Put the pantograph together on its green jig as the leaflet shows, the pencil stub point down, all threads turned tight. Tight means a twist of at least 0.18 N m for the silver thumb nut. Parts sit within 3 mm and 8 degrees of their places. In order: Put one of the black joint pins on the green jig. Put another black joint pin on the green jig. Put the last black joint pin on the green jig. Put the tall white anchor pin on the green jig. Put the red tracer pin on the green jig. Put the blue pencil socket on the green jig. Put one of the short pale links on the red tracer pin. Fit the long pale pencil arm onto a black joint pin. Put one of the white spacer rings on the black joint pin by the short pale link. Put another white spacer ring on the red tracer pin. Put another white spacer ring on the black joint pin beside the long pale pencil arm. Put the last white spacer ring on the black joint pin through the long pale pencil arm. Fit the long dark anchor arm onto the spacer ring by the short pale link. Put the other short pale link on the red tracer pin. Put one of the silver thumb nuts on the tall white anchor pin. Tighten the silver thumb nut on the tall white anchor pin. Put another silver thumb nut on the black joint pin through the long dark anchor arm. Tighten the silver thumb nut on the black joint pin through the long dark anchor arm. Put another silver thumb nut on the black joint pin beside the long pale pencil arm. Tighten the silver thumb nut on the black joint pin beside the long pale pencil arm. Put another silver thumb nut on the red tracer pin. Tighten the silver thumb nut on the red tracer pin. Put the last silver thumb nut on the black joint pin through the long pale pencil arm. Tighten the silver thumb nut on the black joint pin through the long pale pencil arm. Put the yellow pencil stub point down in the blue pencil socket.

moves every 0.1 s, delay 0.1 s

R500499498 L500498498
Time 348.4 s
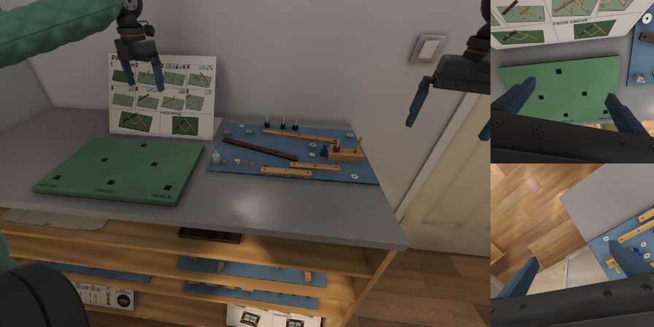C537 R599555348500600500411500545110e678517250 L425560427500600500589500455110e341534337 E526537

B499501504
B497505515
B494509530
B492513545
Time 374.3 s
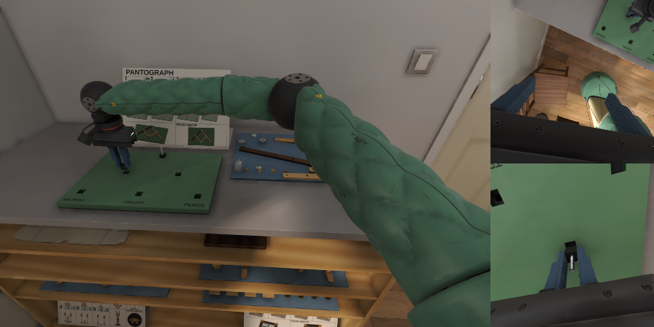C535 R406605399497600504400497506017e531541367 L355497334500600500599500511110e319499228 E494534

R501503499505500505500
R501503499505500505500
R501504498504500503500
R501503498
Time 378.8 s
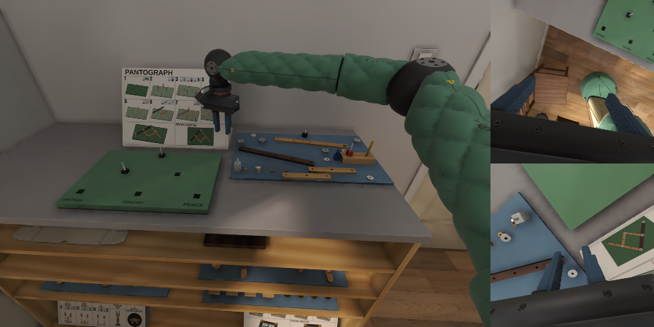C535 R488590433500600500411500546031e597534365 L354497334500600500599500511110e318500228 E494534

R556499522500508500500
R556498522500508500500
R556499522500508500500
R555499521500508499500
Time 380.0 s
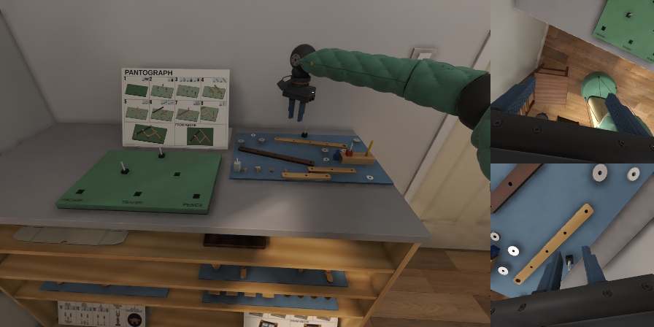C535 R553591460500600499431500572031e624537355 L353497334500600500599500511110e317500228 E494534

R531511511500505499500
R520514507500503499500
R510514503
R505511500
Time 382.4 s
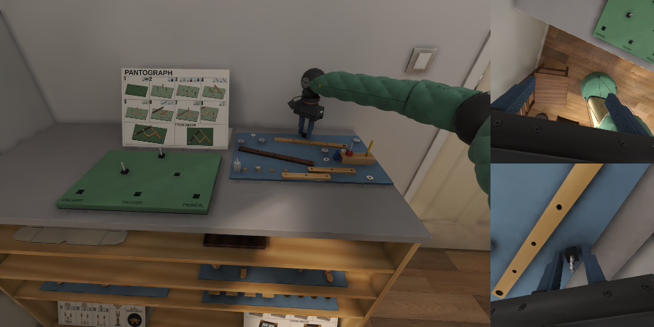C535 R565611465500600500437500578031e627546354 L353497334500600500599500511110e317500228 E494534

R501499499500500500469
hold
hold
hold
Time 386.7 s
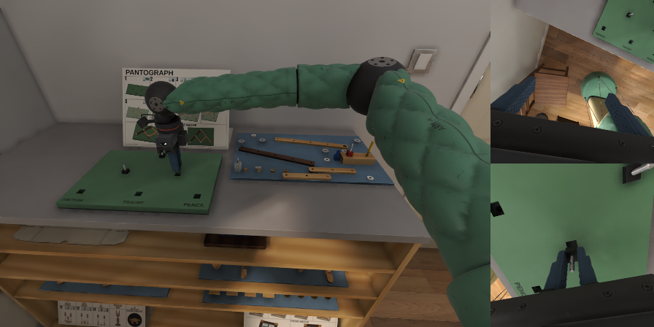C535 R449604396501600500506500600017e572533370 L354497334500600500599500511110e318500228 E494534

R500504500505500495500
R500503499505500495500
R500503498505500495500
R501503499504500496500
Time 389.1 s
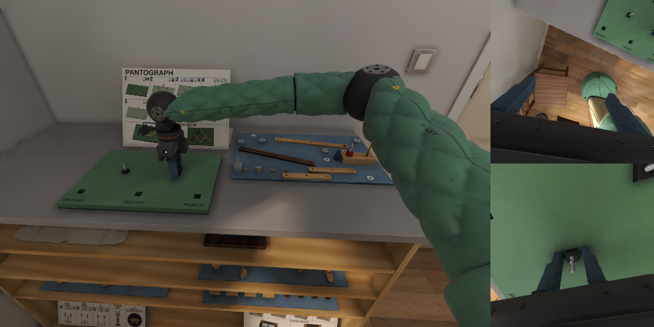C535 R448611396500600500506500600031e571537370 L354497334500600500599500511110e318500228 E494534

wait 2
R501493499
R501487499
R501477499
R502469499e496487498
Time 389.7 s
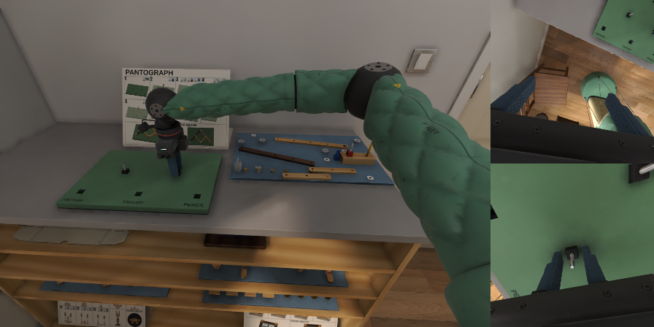C535 R448607396500600500506500600031e571536370 L354497334500600500599500511110e318500228 E494534

R508464500500501500500e501483497
R515465502500502500500
R527472504500504500500
R539481507500506500500
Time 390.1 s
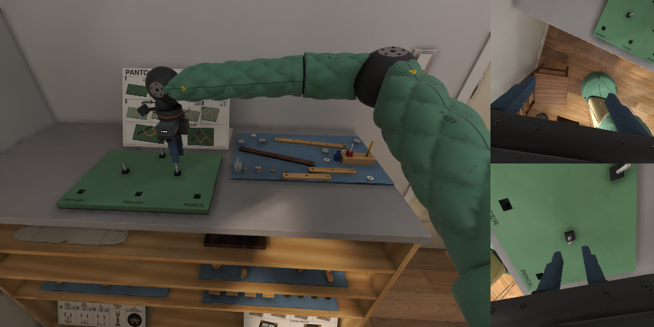C535 R454593397500600500509500600031e577527368 L354497334500600500599500511110e318500228 E494534

R550491510500508500500
R555497510500509500500
R560498511500509500500e546502490
R557499510500508500500e542502489
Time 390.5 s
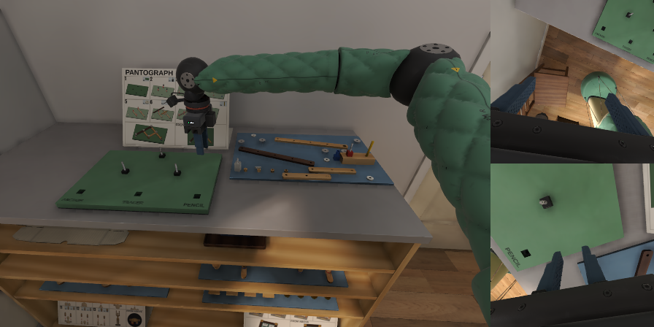C535 R475591402500600500521500598031e597527364 L354497335500600500599500511110e318500228 E494534

R552502509500508500500e537506490
R545508509499507500500e530509492
R532513506499505500500
R520515503500503500500
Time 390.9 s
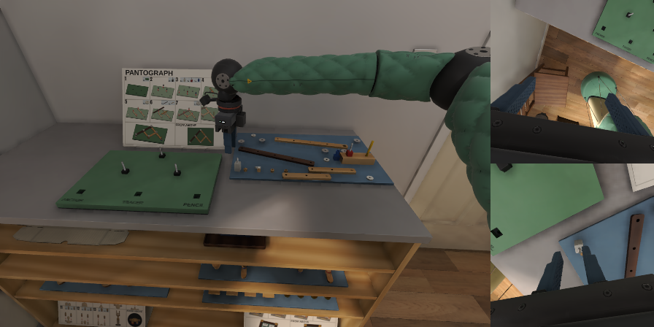C535 R492593405499600500530501596031e609528360 L354497335500600500599500511110e317500228 E494534

R510513501
R504509500
R501504499
hold
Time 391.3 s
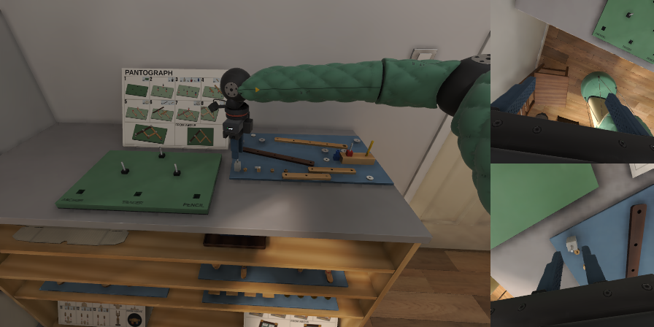C535 R496599406500600500531500595031e613531359 L354497335500600500599500511110e317500228 E494534

hold
hold
R501502499
R501506499
R501512499
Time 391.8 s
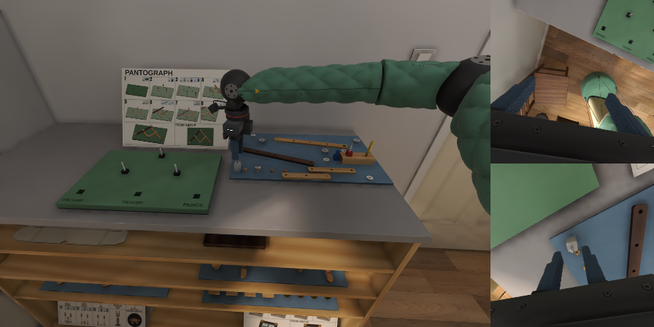C535 R496599406500600500531500595031e613531359 L354497335500600500599500511110e318500228 E494534

R501517498
R501519498
R501517499
R501513499
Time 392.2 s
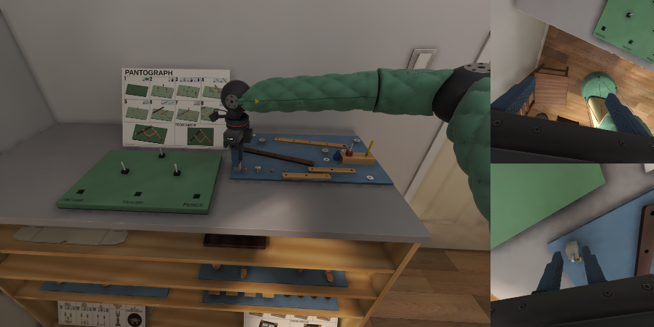C535 R496607406500600500531500595031e613535360 L354497335500600500599500511110e318500228 E494534

R501508499
R501502499
hold
hold
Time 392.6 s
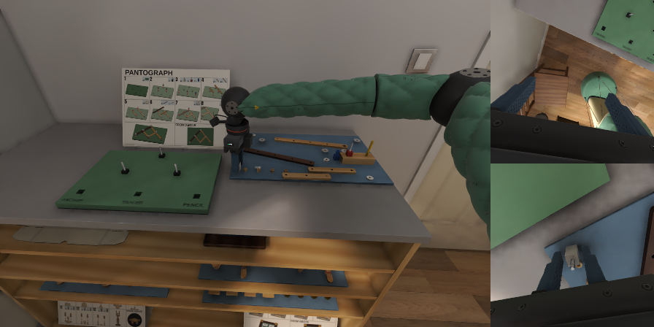C535 R496610406500600500531500595031e613537360 L354497334500600500599500511110e318500228 E494534

R501499499500499500469
hold
R500499499500500500500
hold
R501498499
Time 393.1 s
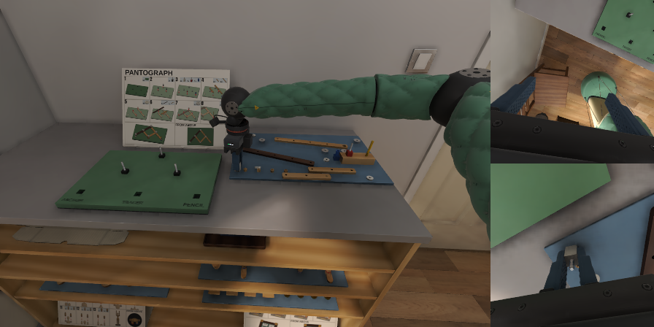C535 R496610406500600500531500595017e613537360 L354497335500600500599500511110e318500228 E494534

hold
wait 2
R501494499
R501488499
R500478499
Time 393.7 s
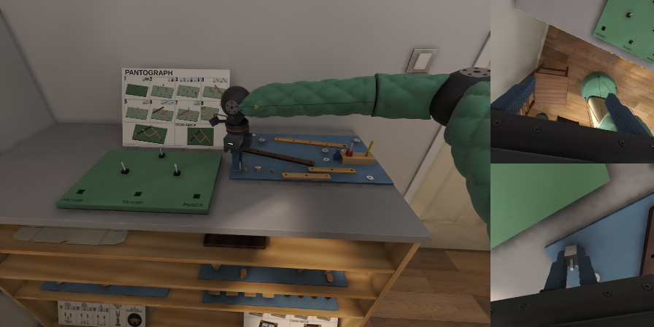C535 R496609405500600500531500595017e613537360 L354497334500600500599500511110e318500228 E494534

R499471499e494487500
R493467497
R485469494500499500500
R472476491500498500500
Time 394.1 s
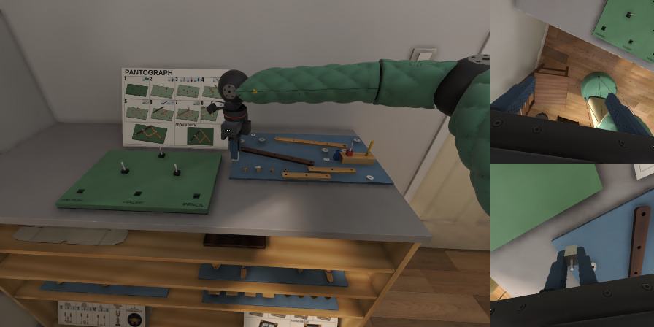C535 R493597405500600500531500595017e612531359 L354497334500600500599500511110e317500228 E494534

R462485489500497500500
R453492487500497500500
R447497485500496500500e449498514
R445499484500496500500
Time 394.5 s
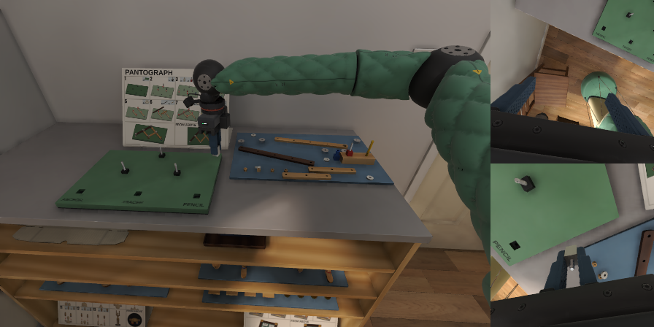C535 R477592401500600499527501596017e600528363 L354497335500600500599500511110e318500228 E494534

R445498483501496500500
R446499483501497501500
R446498484500497501500
R446498484500496501500
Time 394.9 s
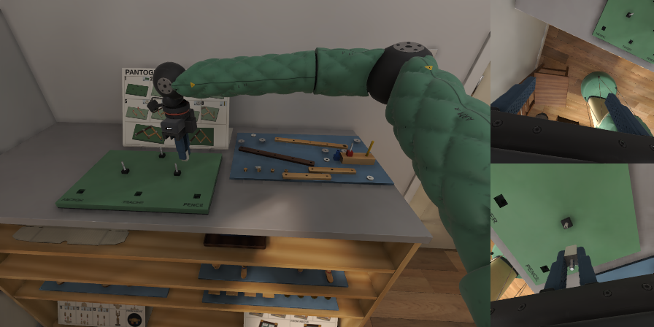C535 R451593394500600500521500598017e575527368 L354497334500600500599500511110e318500228 E494534

R447498484500496500500e443501502
R445499483500496500500
R446498484501497500500
R445499484501497501500
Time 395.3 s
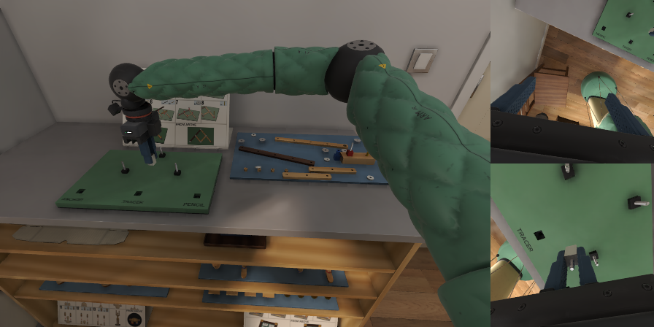C535 R428592387501600499516500599017e553526368 L354497334500600500599500511110e319499228 E494534

R445498484501496501500
R446499484500496501500
R446498484500496501500
R447499484500497501500
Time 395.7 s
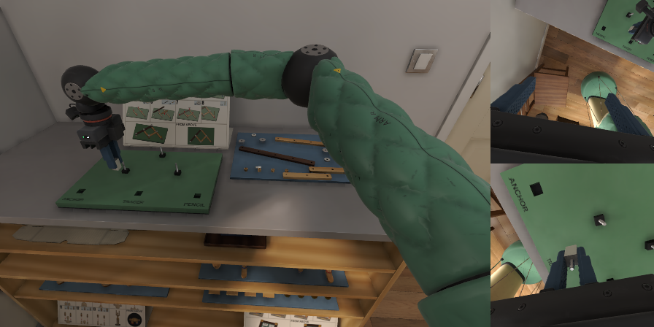C535 R408593382500600499511501599017e537528366 L355497335500600500599500511110e319499228 E494534

R450500485501497500500
R459506487501497500500
R469512490
R482517494500499501500
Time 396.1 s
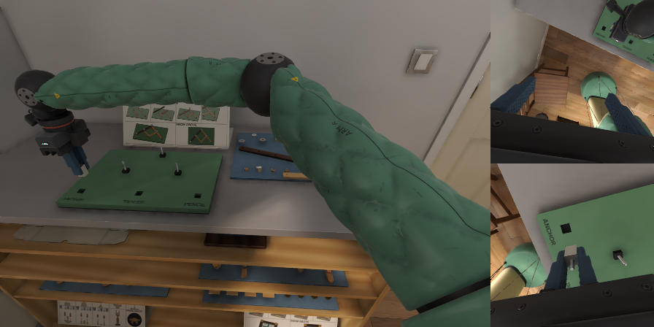C535 R388595377501600500507500600017e516530361 L355497335500600500599500511110e319499228 E494534

R492518497
R498515498
R499510498
R500504499
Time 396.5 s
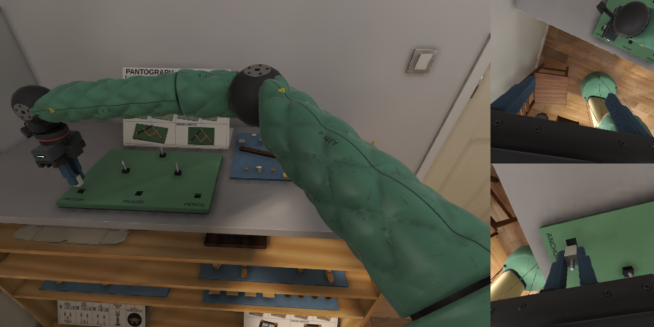C535 R384602376500600499506501600017e510535360 L355497335500600500599500511110e319499228 E494534

hold
hold
R502498499
R502498499501500500500
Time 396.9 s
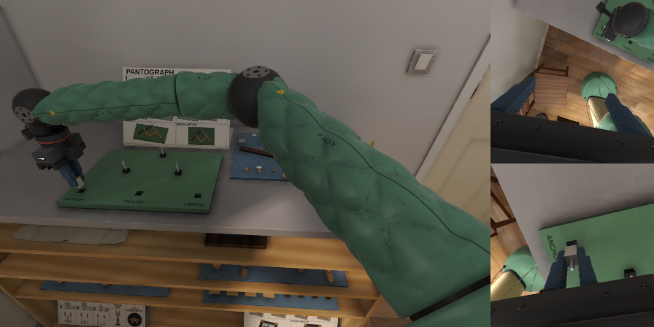C535 R384603376500600500506500600017e510536360 L355497335500600500599500511110e319499228 E494534

R501500500502500498500
R501502501504500496500
R500503500505500495500
R500503499505500495500
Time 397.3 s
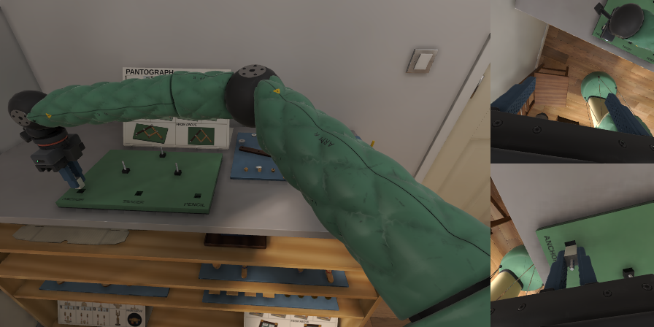C535 R384604376505600504506496600017e507534358 L355497335500600500599500511110e319499228 E494534

R500503498505499495500
R501503498505499495500
R501503499503500496500
R501503499
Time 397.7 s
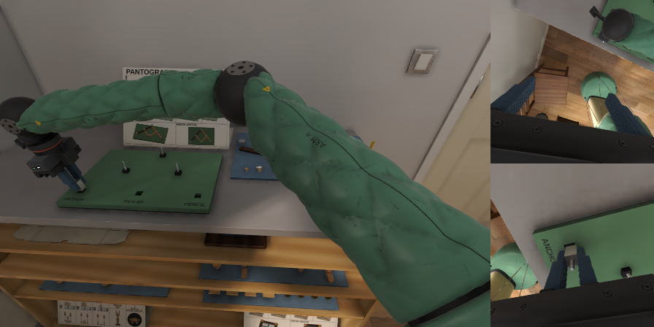C535 R384606376511599510505490599017e504533356 L355497335500600500599500511110e319499228 E494534

R501502498
R501500498
R500499498
R499499498
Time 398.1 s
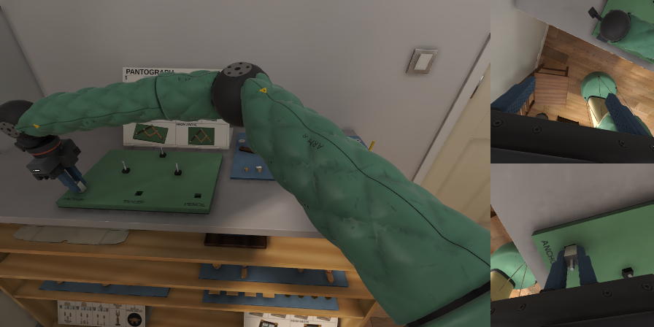C535 R384607376512599510505489599017e503533356 L355497335500600500599500511110e319499228 E494534

R500500498500500501500
R501501498499500503500
R501501499496500505500
R502501500494500506500
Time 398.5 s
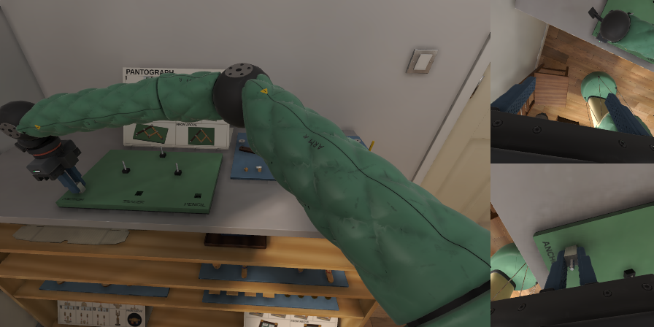C535 R384608376510599509505490599017e503534356 L355497335500600500599500511110e319499229 E494534

R502502500494500507500
R502502501495500507500
R502501500496500505500
hold
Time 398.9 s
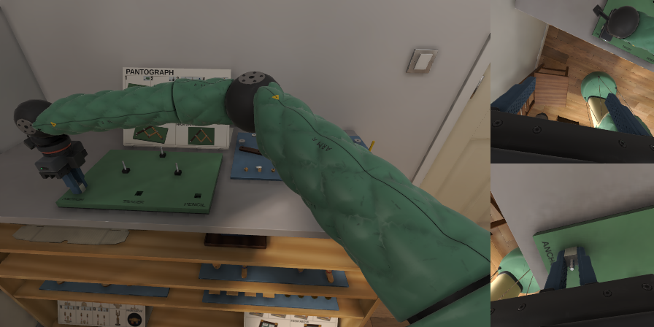C535 R384609376500600500506500600017e509539360 L355497335500600500599500511110e319499228 E494534

hold
hold
R501499499500500500514
hold
hold
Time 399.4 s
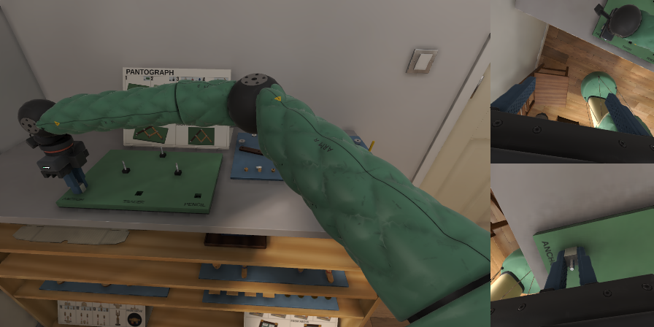C535 R384609376500600500506500600017e510539360 L355497335500600500599500511110e319499228 E494534

hold
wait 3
R502493499
R502487499
R501477499
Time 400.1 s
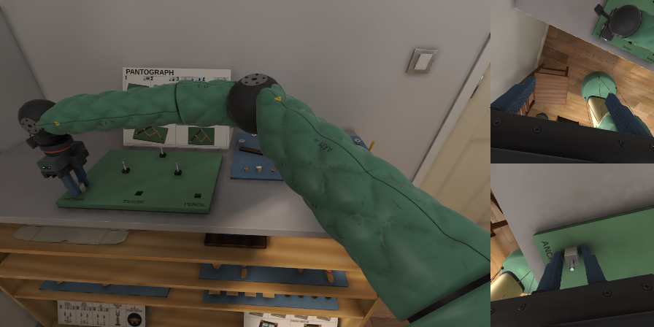C535 R384608376500600500506500600031e510538360 L355497335500600500599500511110e319499228 E494534

R502470499
R507466501
R515466502
R528473505e518486505
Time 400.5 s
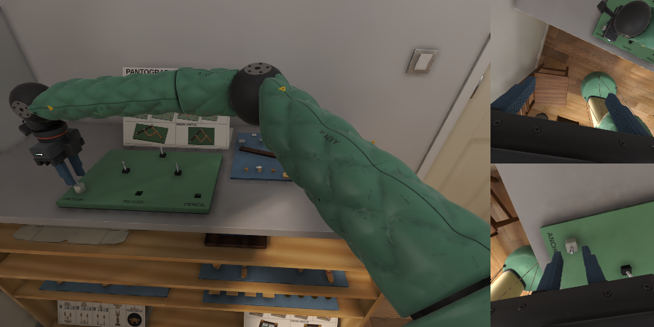C535 R385598376500600500506500600031e511533360 L355497335500600500599500511110e319499228 E494534

R540483507
R550490510
R554496511
R557499512
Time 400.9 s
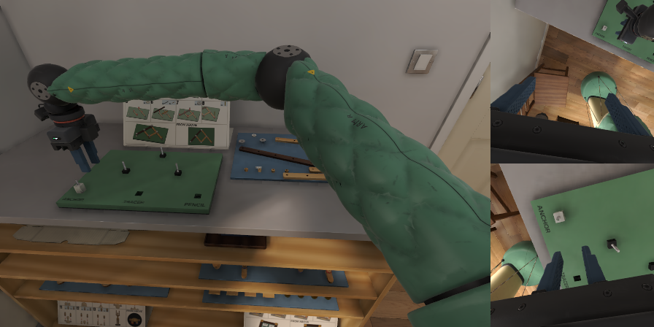C535 R399591379500600500506500600031e526527364 L355497335500600500599500511110e319499228 E494534

R558500512
R558499511
R559498511
R559498511
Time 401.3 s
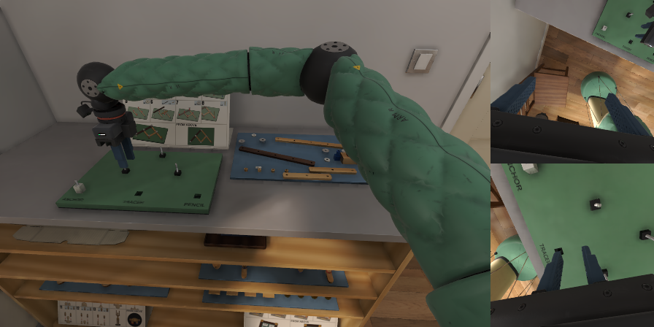C535 R422591384499600500506500600031e549526368 L355497335500600500599500511110e319499228 E494534

R557499511
R559499512e548501499
R557499511
R558497511
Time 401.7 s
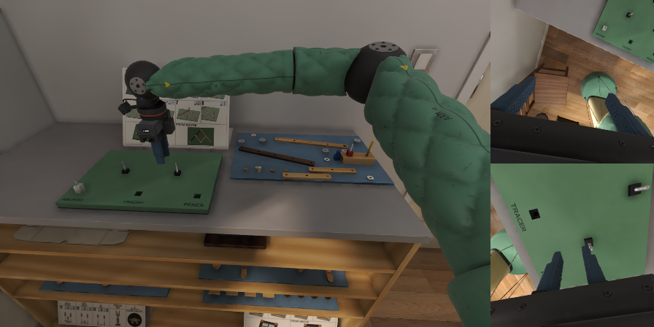C535 R446591389499600500506500600031e571526368 L354497335500600500599500511110e318500228 E494534

R558498511
R559498511
R558499511
R557499512e543504489
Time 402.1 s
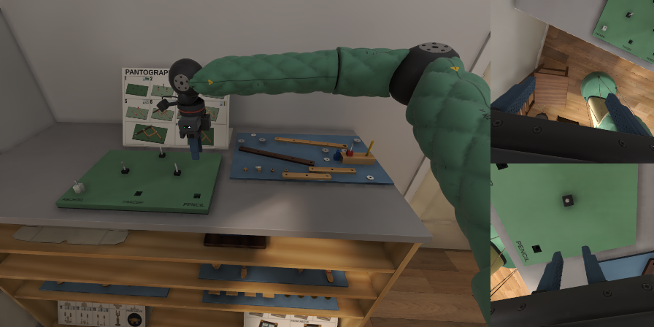C535 R473590394499600500506500600031e599527364 L354497335500600500599500511110e318500228 E494534

R557499511
R556498511
R558499511
R559498512e539506483
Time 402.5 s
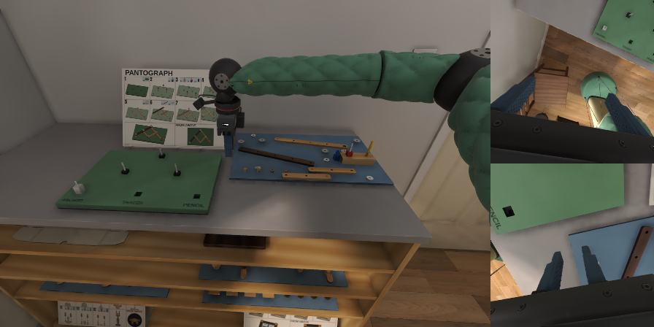C535 R496591399500600500506500600031e618529357 L354497335500600500599500511110e318500228 E494534

R559498511e539505481
R558498511e536506481
R558499511e536509480
R557499511e531508481
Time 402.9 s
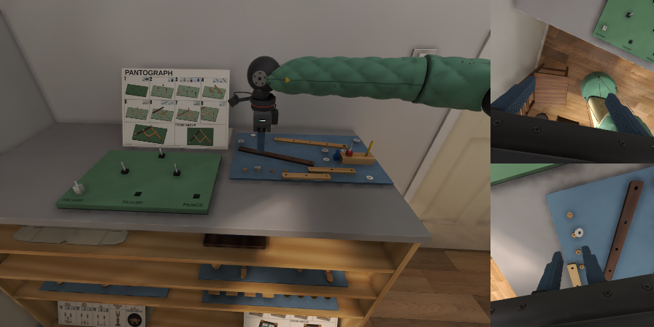C535 R517591404500600500506500600031e632530349 L354497335500600500599500511110e317500228 E494534

R558499512e530507480
R557499512e528507480
R558499511e528508479
R559499511500501500500e527507478
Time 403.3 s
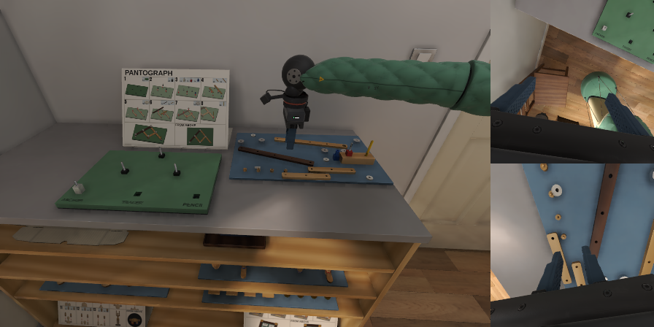C535 R540591409500600500506500600031e646533339 L353497335500600500599500511110e317500228 E494534

R557499511
R557499511
R557498511
R557499511
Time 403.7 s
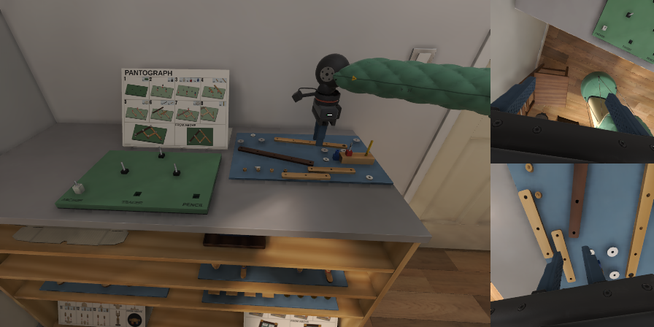C535 R566591414499600500507500600031e661537326 L353497335500600500599500511110e317500228 E494534

R555500511e515505484
R547502509e511504488
R537502507e507503492
R525503504
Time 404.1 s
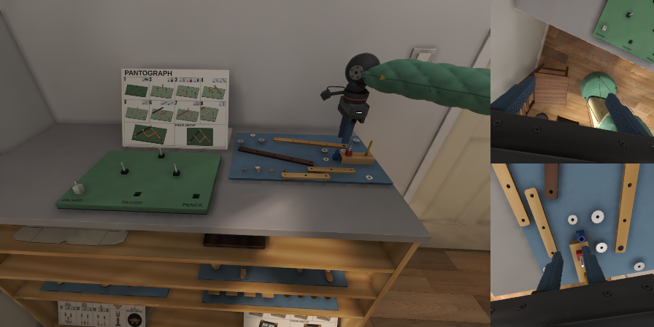C535 R585591418499600500506501600031e666538320 L353497335500600500599500511110e317500228 E494534

R514502502
R506501501
hold
hold
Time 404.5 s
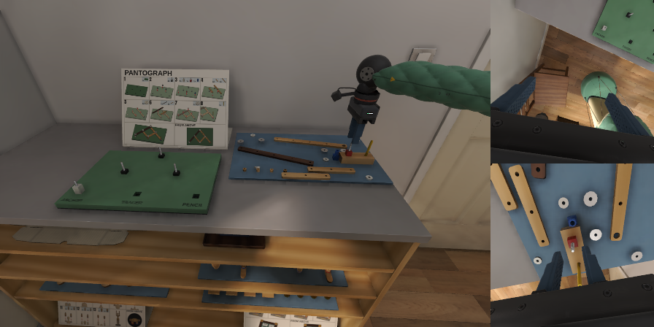C535 R592593420500600500507500600031e668539318 L353497335500600500599500511110e317500228 E494534

hold
hold
R500502498
R500506499
R500513499
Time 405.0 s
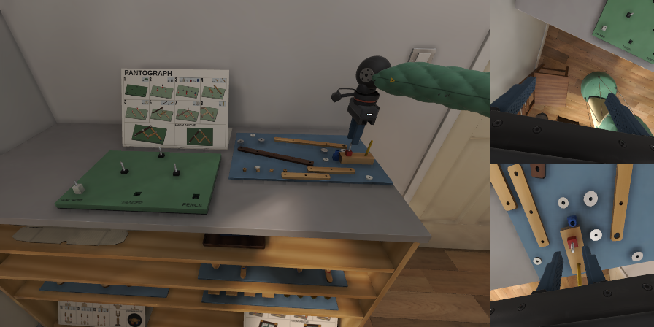C535 R592593419500600500507500600031e668539318 L353497335500600500599500511110e317500228 E494534

R500518499
R501520499
R501518499
R501514499
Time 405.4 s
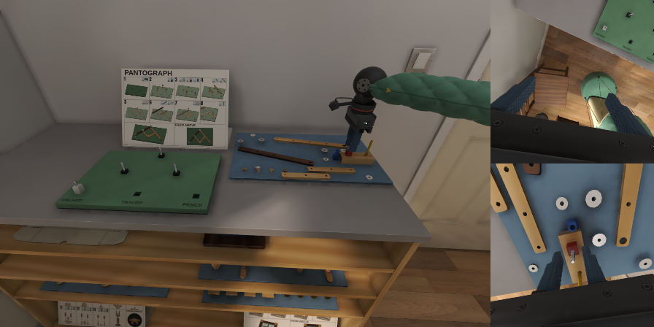C535 R592601420500600500507500600031e668542318 L353497335500600500599500511110e317500228 E494534

R500509499
hold
hold
hold
